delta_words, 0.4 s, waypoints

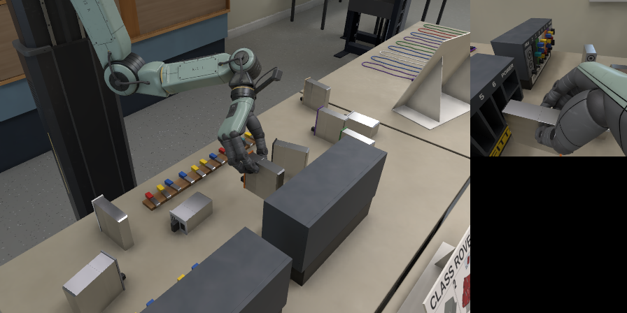R 53 587 748, 43 81 -41, -68 -1 -73, 21, tips 20 36 148, 30 76 150, 8 76 149, -14 52 67. Base. Camera 754, 0 60 80, 100 0 0

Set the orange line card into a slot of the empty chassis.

R right 28 down 6 near 26 tipright 1 close 15t503528490i498486496m499487495r500500500
